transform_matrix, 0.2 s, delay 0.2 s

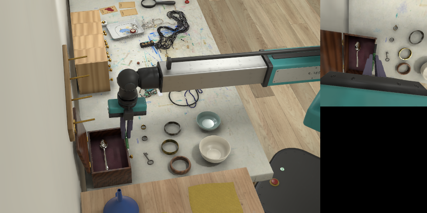R 663 627 132, 5 5 -100, -71 -70 -8, 9. Camera -33 1454 1390, 38 -58 -72, -83 -56 1
matrix: 0.703 -0.709 0.053 0.663 -0.711 -0.701 0.054 0.627 -0.001 -0.076 -0.997 0.132; gripper: 0.009

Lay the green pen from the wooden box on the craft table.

matrix: 0.703 -0.709 0.047 0.648 -0.711 -0.702 0.048 0.529 -0.001 -0.067 -0.998 0.137; gripper: 0.006
